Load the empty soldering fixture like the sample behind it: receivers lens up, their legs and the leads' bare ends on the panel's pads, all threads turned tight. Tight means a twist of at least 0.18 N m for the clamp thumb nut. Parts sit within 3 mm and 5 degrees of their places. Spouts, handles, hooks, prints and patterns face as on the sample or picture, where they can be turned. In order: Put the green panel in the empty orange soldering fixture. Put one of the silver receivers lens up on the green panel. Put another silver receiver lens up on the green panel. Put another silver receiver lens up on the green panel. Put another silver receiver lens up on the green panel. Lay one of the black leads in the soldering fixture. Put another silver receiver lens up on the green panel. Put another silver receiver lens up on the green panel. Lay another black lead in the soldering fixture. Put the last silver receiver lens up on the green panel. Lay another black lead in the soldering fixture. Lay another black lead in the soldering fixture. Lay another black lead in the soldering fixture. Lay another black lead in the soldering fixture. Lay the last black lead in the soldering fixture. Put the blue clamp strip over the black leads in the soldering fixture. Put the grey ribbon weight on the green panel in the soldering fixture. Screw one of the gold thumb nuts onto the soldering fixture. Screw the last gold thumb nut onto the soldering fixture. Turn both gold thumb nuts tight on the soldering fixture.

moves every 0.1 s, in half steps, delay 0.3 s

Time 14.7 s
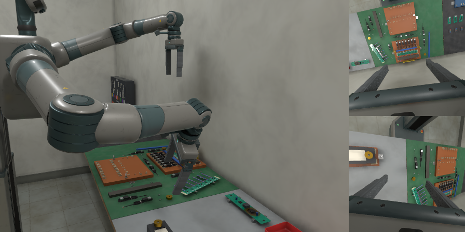C513 R500602467475589537476457587128e454534385 L500525594500600500461500592128e424471632

R522536598490478488500e572516592
R524530593489478485500e569506593
R525522587487478484500e566498592
R526516578487480484500e561488588
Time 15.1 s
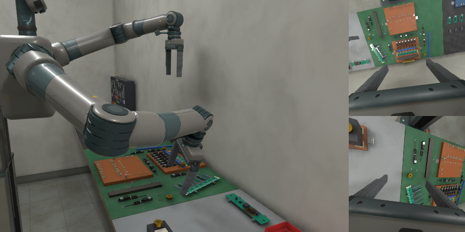C513 R504611483474592530465462586128e464539396 L500525594500600500461500592128e424471632

R528510573488480482500e556486588
R528504566488480482500e551478584
R528500560486482482500e545476579
R529496552486484482500e540470573
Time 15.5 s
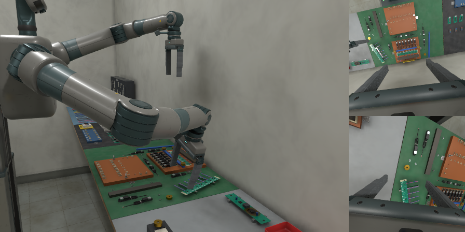C513 R509615498479596519450473582128e475539412 L500525594500600500461500592128e424471632

R528492545488484482500e534472567
R526490538489486483500e528476560
R524490533491488486500e524476554
R520490527492490488500e520480548
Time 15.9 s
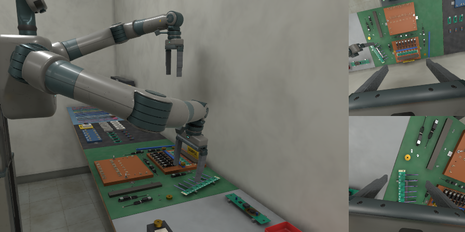C513 R514616508488599509439485578128e483535425 L500525594500600500461500592128e424470632

R517490522492492488500e517480541
R513490516493494491500e513482533
R511492511497496492500
R504494506
